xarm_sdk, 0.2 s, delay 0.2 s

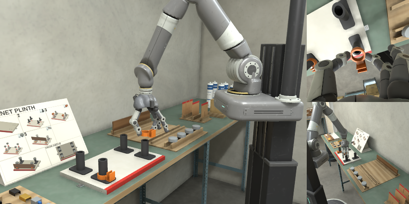R 476 -82 138, 0 0 -100, -88 -47 0, 40, tips 0 -33 176, 30 94 176, 0 30 178, -30 98 175. Base. Camera 512 1193 535, -5 -98 -20, -100 5 1
arm.set_servo_cartesian([475.6, -81.6, 138.4, 179.8, -0.1, -61.7])
arm.set_gripper_position(222)
arm.move_thumb(0.0, -33.1, 175.7)
arm.move_index(30.3, 94.0, 175.9)
arm.move_middle(0.0, 30.1, 177.7)
arm.move_ring(-30.3, 98.5, 175.2)
base.move(0.0, 0.0, 0.0)

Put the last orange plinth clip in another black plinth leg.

arm.set_servo_cartesian([476.0, -78.3, 127.3, 179.8, 0.0, -62.3])
arm.set_gripper_position(140)
arm.move_thumb(0.0, -19.4, 171.8)
arm.move_middle(0.0, 8.2, 170.8)
arm.move_ring(-30.3, 98.7, 175.1)
base.move(0.1, 0.0, 0.0)
